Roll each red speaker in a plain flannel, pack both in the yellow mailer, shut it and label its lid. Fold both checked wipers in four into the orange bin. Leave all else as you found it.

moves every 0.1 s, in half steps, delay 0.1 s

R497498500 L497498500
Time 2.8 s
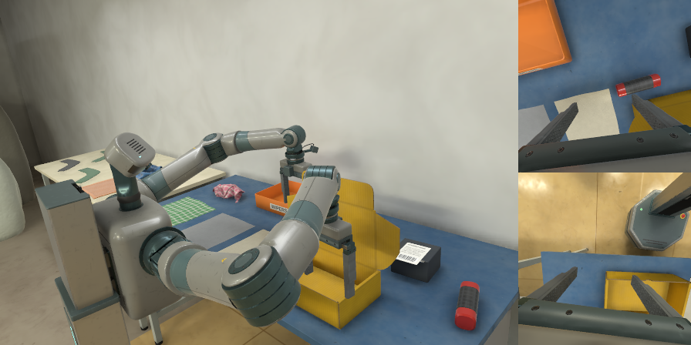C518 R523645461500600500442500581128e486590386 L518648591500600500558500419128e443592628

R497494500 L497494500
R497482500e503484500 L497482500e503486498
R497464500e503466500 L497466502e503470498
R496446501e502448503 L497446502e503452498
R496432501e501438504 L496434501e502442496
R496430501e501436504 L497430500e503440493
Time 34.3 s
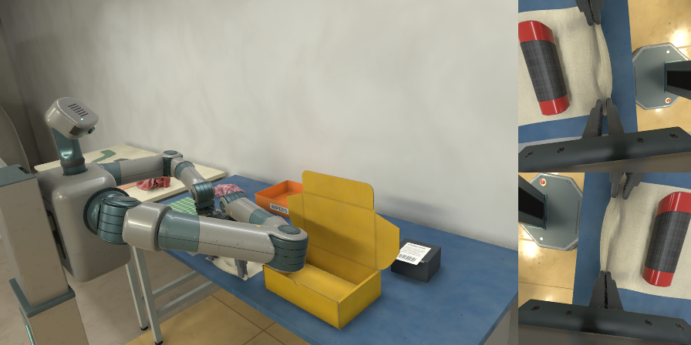C518 R463687546500600500575500567002e499622470 L434687580500600500426500433011e390610652

L501502504
hold
L501502504500500500495
hold
hold
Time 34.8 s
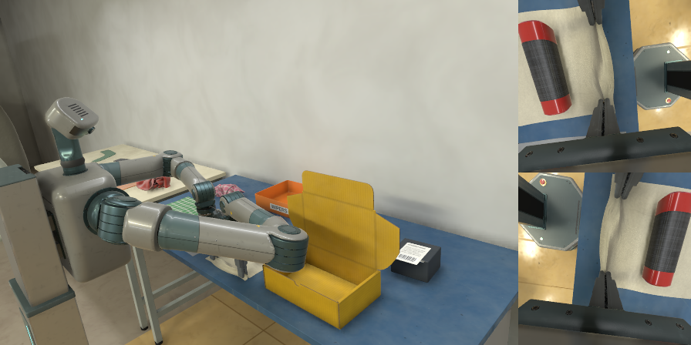C518 R463687546500600500575500567002e499622470 L434687581500600500426500433002e390610653

L500502503
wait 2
R500492500 L500494503
R501480502 L500484503
R503464505 L502470503
R505452507 L503458505
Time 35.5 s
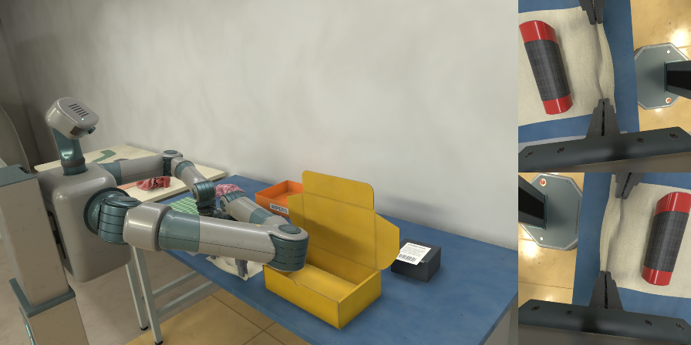C518 R463686547500600500575500567002e500621470 L435686581500600500426500433002e390610653

R509446509498500501500 L506454508
R512446514496500501500 L510452510497500500500
R516448516494500502500 L513454515494500502500
R519450520494500502500 L517458517492500503500
R523454523492500503500 L518460519492502503500
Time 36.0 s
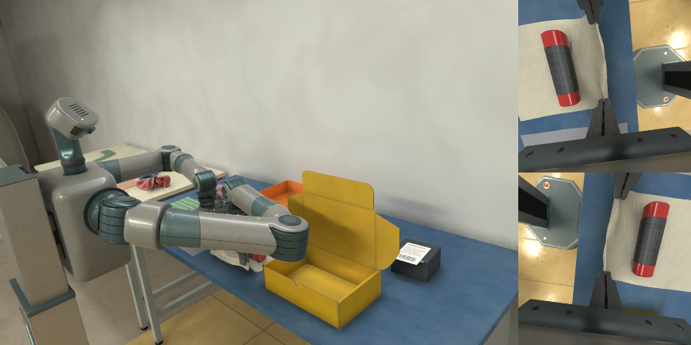C518 R466676549499600498575502567002e501616473 L437677583499600498426498433002e389604654

R527458525491500501500 L521464519491502501500
R529464526491500501500 L525466521491500501500
R532466528491500501500 L527472525491500501500
R533474533490500503500e506480543 L530476528490500503500
R536480533490500503500e505470545 L530482528490500503500
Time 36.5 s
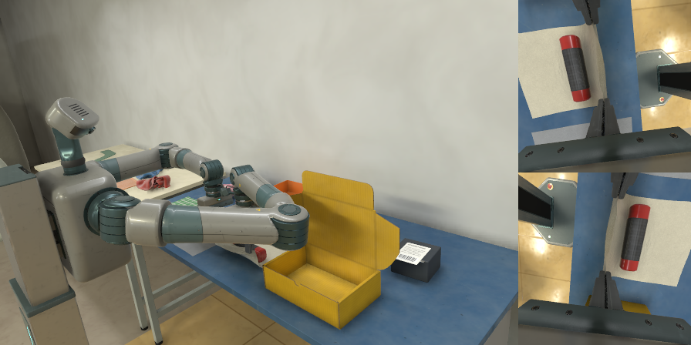C518 R472668554498600492575507566002e502612480 L442671588498600492425493434002e387602656

R537486535488500504500e505462548 L531488530488500504500
R537492535488500504500e504452551 L530494528486500505500
R538498532485502503500e502456555 L530498528483502504500e495516503
R538506532485502503500e499470557 L530504528483502504500e497520502
R535510532483502504500e496486557 L530506528483502504500e497516502
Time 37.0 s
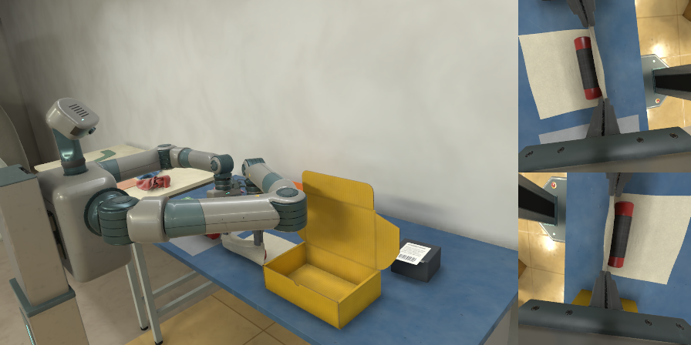C518 R479667561495598483575515565002e503604489 L448669593494598483425484435002e385603658

R535518532485502503500e497490558 L530510528485500503500e499524498
R530522528488502504500e497482558 L529512526487500502500e500524497
R526522523490502503500 L525510524490500503500
R520518518491500501500 L518510519
R514516512 L514508512496502501500
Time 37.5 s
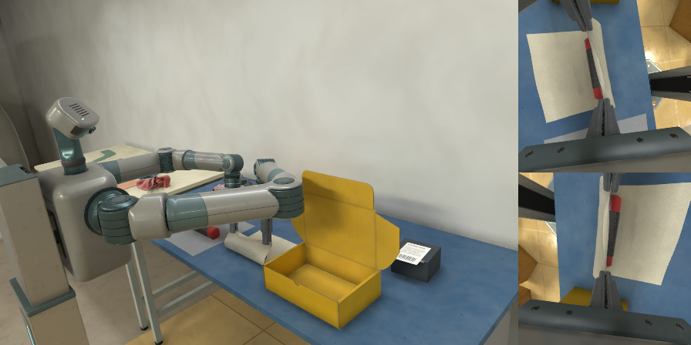C518 R486671567491596474575524562002e502600500 L454671599492596473425476438002e385607658

L507506507
hold
R498502501500500500500
hold
hold
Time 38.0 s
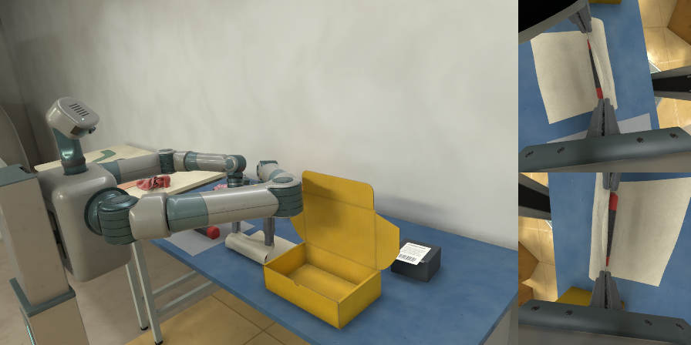C518 R487673568491596472575525562002e502601503 L456673600491596472425475439002e385608657

R497498500
R498496501500500500511 L500498503498500501511
R501496504 L503496505
R504496509500500500514 L509496509498500501522
R505496514 L510496510500500500500
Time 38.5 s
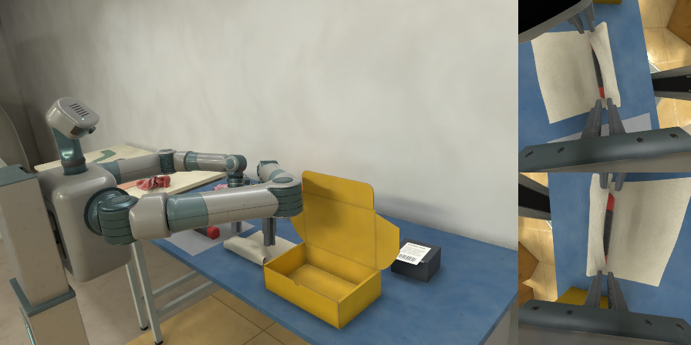C518 R488673569491596472575525562024e501601503 L456672601491595471425474439025e385608657

L509496509
hold
R500492507502500499500 L503490505500500500503
R502482513507500495500 L505476511
R502472520514498492504 L506462518503500498503
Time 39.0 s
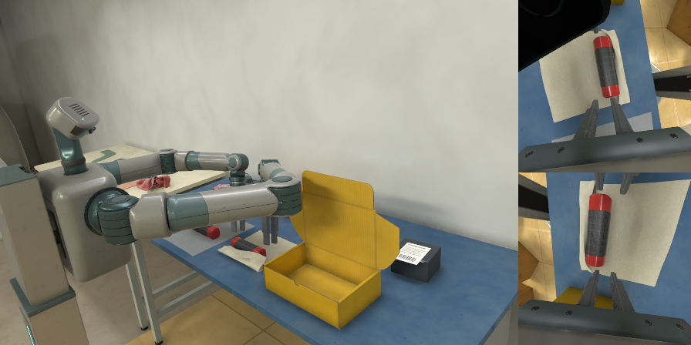C518 R489672571491596472575525562025e501601505 L458672602491595471425474439029e386608656

R497462527520498491500 L502454523508500497500
R487458526525498490504 L491454529514498495503
R475460523523498491500 L476458532520498493500
R457466516520498493500 L461464538523498491503e471454528
R440470506519498496500 L443470541527498490500
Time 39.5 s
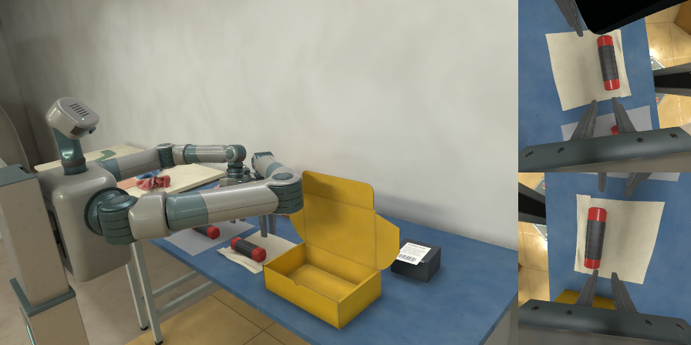C518 R487665575497599486575512565031e502598502 L457664607493597479425481437038e385602658

R425474495518500497500 L432476543527498490500
R419480486518500497500 L422482538526498491500
R421486482515500497500 L423488533521498495500
R430492481510500497500 L430492525517500496500
R446496487507500500500 L448496517510500497503
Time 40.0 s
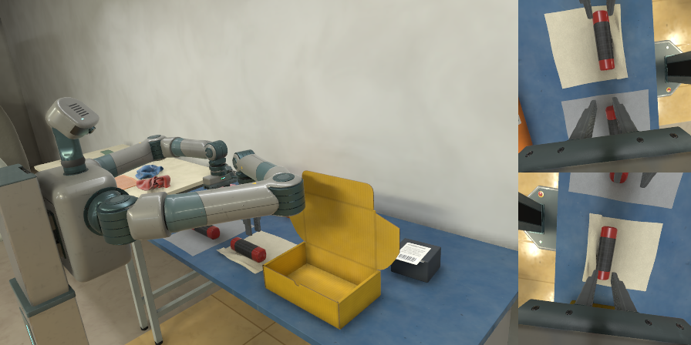C518 R473661574500600498575501566031e502596496 L444660615499600496425497434038e375594665

R467496492 L468498510506500498500
R485498496
hold
R497498500500500500500
R497498500
hold
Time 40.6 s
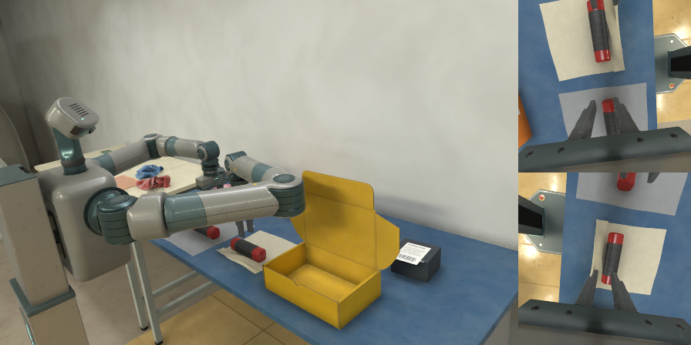C518 R468661572500600500575500566031e503597495 L439660617500600500425500433041e370593668

hold
R514500485500500497505 L502500479502500499500
R531502471504500495511 L504502458504500495503
R551506454507500493500e503500424 L510508431507500493500
R561512447510500490500 L511514416509500491500
R557518449511500487500 L514524416507500490500
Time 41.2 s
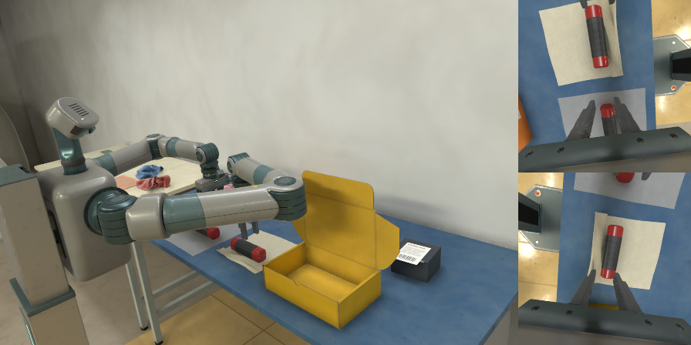C518 R473662568502600502575497566042e503597490 L440660610503600502425504434044e374593666

R547526459511500487500 L514532424507500490500e554508459
R532540472507500490500 L513542439507500490500e544516466
R517554483504500495503 L512552452
R509570491500500497500 L511566463
R502578496 L509578471500500497500
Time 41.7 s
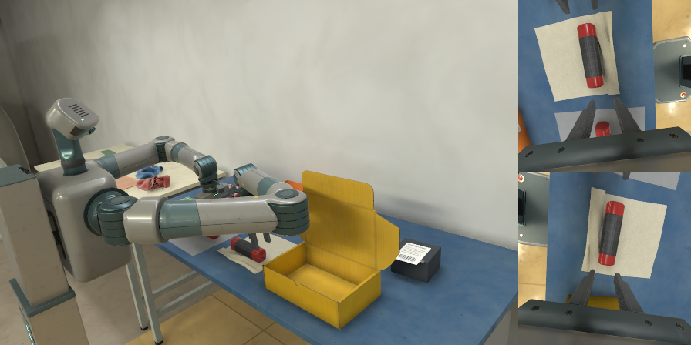C518 R481669561509599508574488566045e503600476 L443668596509599508426512434044e384595658

R499578498 L504580482
R497570500 L499574488
R497554500 L498560494
R497540500 L496546498
R497524500 L497528500
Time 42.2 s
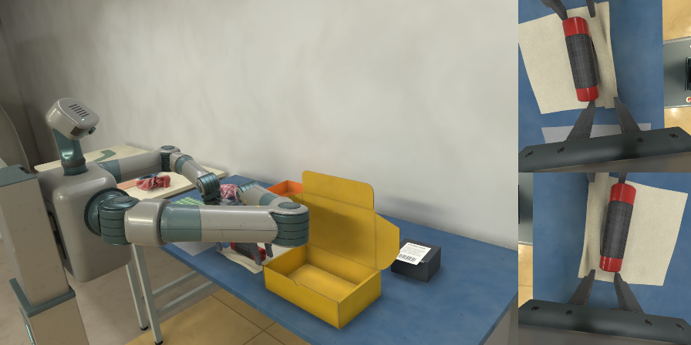C518 R482684561509599508574488566045e502608475 L445683593509599508426512434044e388605655

R497512500 L496514498
R492502496 L492504496
R485500489e499498496 L487500492
R478500483e500494490 L484500487
R472500478e499496488 L480500485
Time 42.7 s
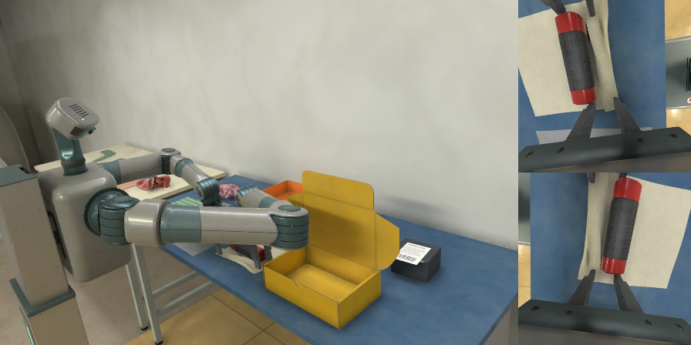C518 R481686560509599508574488566044e502610475 L444686593509599508426512434044e388608655

R468500476 L476500480
R466502473 L472500478
R464502469 L471500476
R464502469 L469500478
R471504476 L478500483
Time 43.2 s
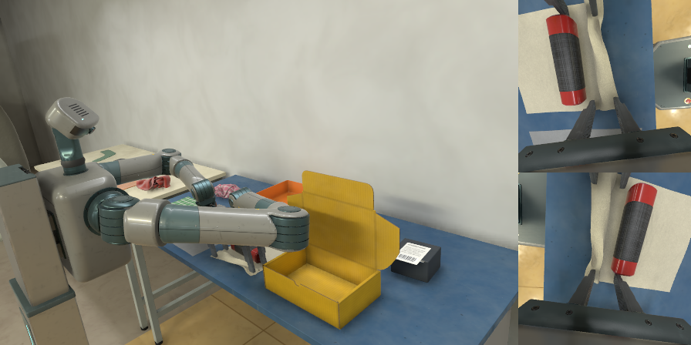C518 R475686555509599508574488566044e502610472 L439686588510599508426512434043e388608655

L486500490
hold
hold
hold
hold
R496502498497500502500 L490500493
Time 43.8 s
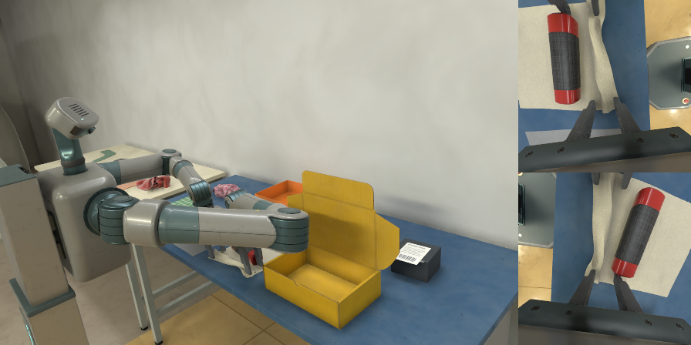C518 R473686553509599508574488566044e502610471 L437686587509599508426512434043e389609654

R496502498495500506496 L482502486
R495504496493500507500 L476502480498500501500
R495504496493500507492 L473502480498500504500
R495504496493500507500 L474504481493500507500
R494502495495500506495 L478504483491500511500
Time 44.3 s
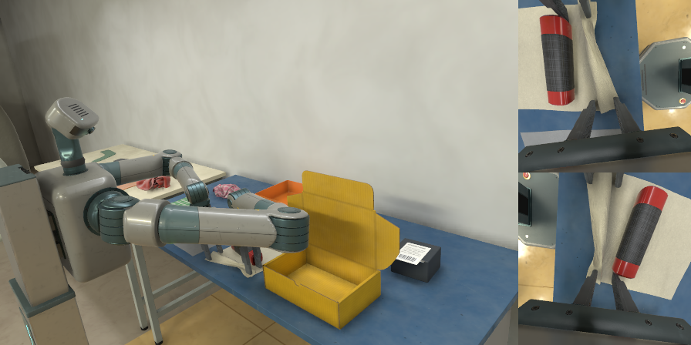C518 R472686553505600505575493566034e502610472 L434686584508599507426511434043e389609654

R494502495 L485506489489500513500
R494502495497500502495 L488506494489500513500
R493500493 L493506497491500509500
R493500493498498501495 L494504499495500506495
R491500494
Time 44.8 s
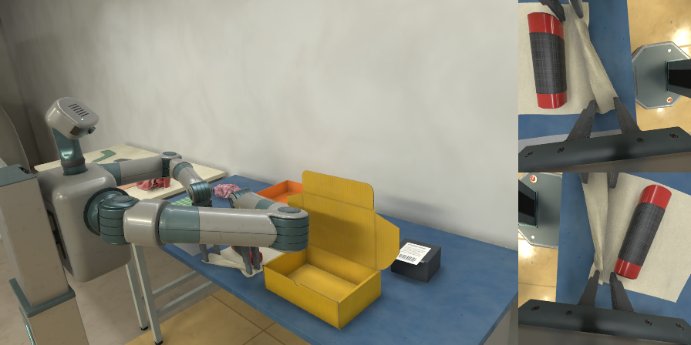C518 R471687552502600502575497566019e502610472 L432687582501600500425501433043e388611654

R491500494500500500496 L498502501500500500490
R491500494
R491500494499500498495 L500502503500500500495
R493500493
R494500495499500498497 L501502504500500500493
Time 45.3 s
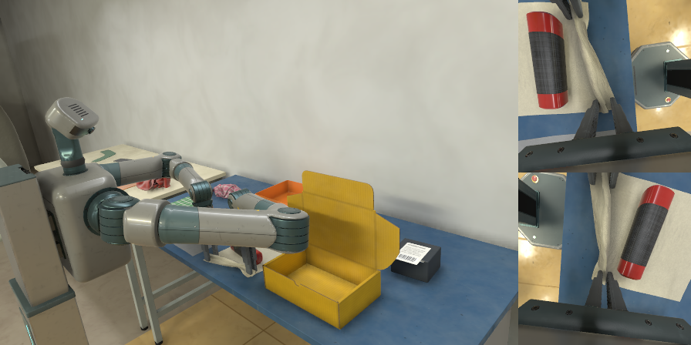C518 R470687551502600502575497566010e502610472 L432687582500600500425500433028e388612654

R491500494500500500500
R491500494500500500495 L501502504500500500495
R491500494
R492500496
L500502503
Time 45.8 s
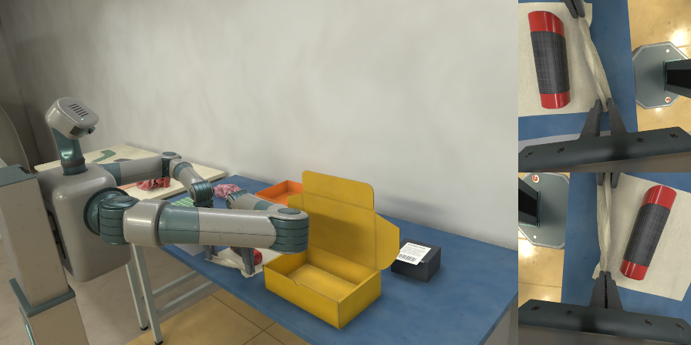C518 R469687550502600502575497567002e501610471 L432687582500600500425500433016e388612654

R496500498
L500502503
L500502503502500499495
hold
L500502503
L500502503500500500500
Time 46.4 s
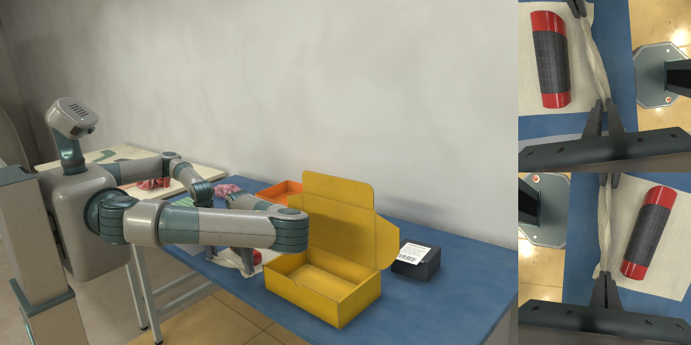C518 R469687549502600502575497567002e501610471 L432687582500600500425500433012e388611654

L500502503500500500496
hold
L500502503
L501502504500500500495
L501502504500500500495
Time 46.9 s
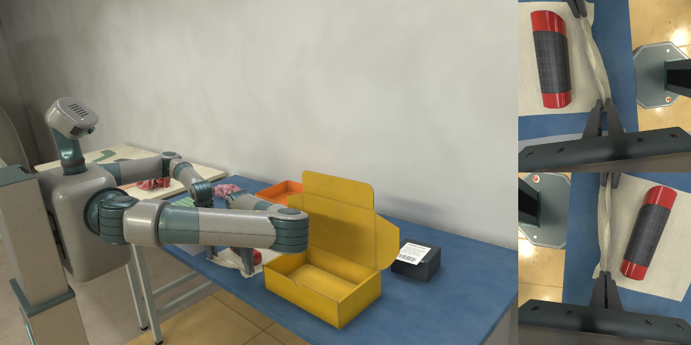C518 R469687549502600502575497567002e501611471 L433687582500600500425500433011e388611654

L501502504500500500495
L500502503500500500495
hold
hold
R499492498498500501500 L500494503
R499482498496500501500 L502486503
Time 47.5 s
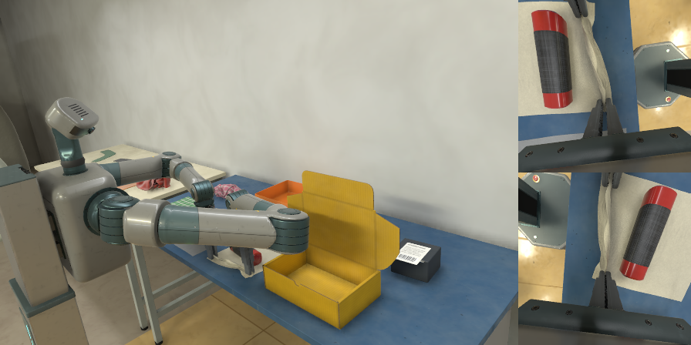C518 R469687549502600502575497567002e501611471 L433687583500600500425500434009e388611654

R499468498 L506474505500500497500e501478502
R496458501494502499500 L506462505
R494452499495502496500 L507456507
R493448497495504493500 L511456509498502497500
R496446498496502491500 L514458512498502497500
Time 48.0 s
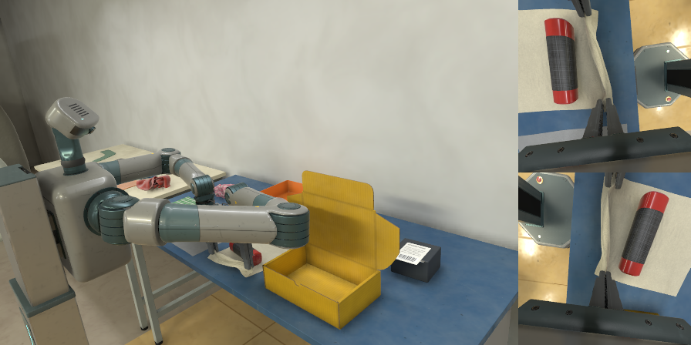C518 R468680549502600499575499566002e502607473 L434682584501600500425501434009e388607655

R497444500496502491500e505464521 L518460514497502495500
R502442503495502493500 L519462516497502492500
R505444507495504493500 L522464517497502492500
R509454509495504493500 L524468520497502492500
R514468512496502491500 L527470520496502491500
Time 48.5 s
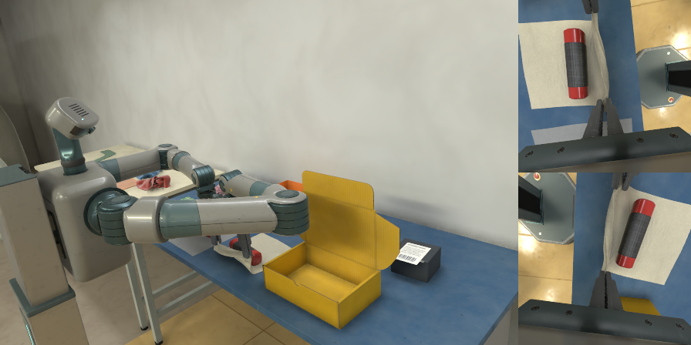C518 R469670549508600496576496565002e503601476 L438674587505600498424502435009e386603657

R526480519496502491500 L531476522495504489500
R534490527495502489500 L532482524495504489500
R539498531495504489500 L533488526495504486500
R539504531495504486500 L534492527495504486500
R538510529496504488500 L535500529494504485500
